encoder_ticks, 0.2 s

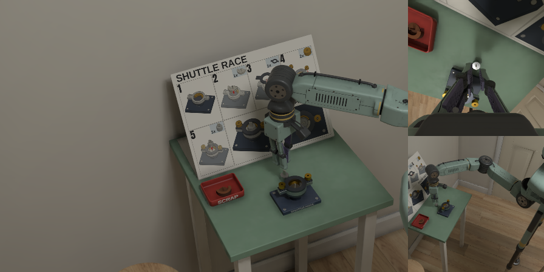R joints 8 98 -87 76 97 -95 29, 744 305 76, -1 -1 -100, 64 -77 0, 14. Torso joints 618. Base. Camera -592 478 1304, 77 2 -64, -5 -99 -9
2140,3158,1062,2918,3150,962,2380,14,618,0,0,2048

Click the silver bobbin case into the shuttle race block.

2140,3146,1061,2922,3134,972,2308,14,618,0,0,2048
